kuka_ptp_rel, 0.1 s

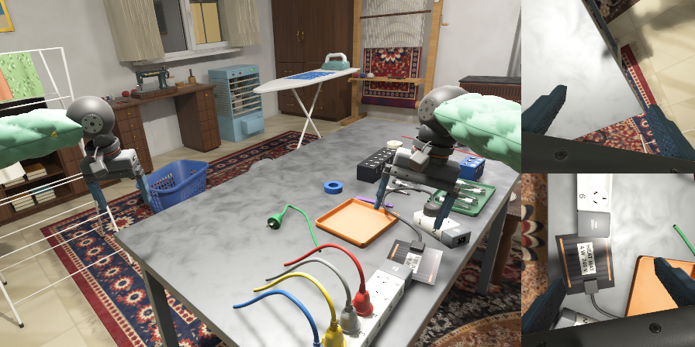R joints 27 106 -22 99 117 -89 40, 560 -734 133, 5 22 -97, 59 78 21, 105. L joints 104 14 -87 88 -83 92 -115, 784 -151 154, 11 -5 -99, 17 99 -3, 95. Torso joints 416. Camera 46 -364 498, 90 -14 -40, -19 -98 -9

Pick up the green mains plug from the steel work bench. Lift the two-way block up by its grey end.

R: PTP_REL {A1 0.28, A2 0.48, A3 -0.89, A4 -0.38, A5 0.78, A6 1.27, A7 2.93}
R: GRIP(101.0)
L: PTP_REL {A1 -0.09, A2 -0.98, A3 0.06, A4 -0.55, A5 -0.72, A6 -0.64, A7 -0.65}
L: GRIP(92.2)
